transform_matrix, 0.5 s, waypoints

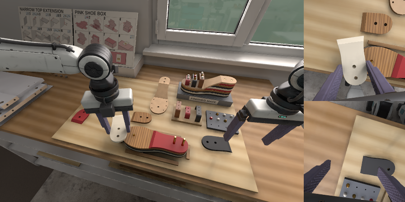R 430 -264 79, 0 0 -100, -8 100 0, 119. L 379 180 89, 0 0 -100, 28 -96 0, 58. Base. Camera 150 15 480, 70 13 -70, 19 -98 0
right matrix: -0.997 -0.077 0.001 0.430 -0.077 0.997 0.001 -0.264 -0.001 0.000 -1.000 0.079; gripper: 0.119
left matrix: 0.959 0.282 0.001 0.379 0.282 -0.959 0.003 0.180 0.001 -0.003 -1.000 0.089; gripper: 0.058
base: 0.000 0.000 0.000

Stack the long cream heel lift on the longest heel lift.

right matrix: -0.997 -0.077 0.001 0.430 -0.077 0.997 0.001 -0.264 -0.001 0.001 -1.000 0.079
left matrix: 0.657 0.754 0.000 0.379 0.754 -0.657 -0.001 0.085 0.000 0.000 -1.000 0.112; gripper: 0.049
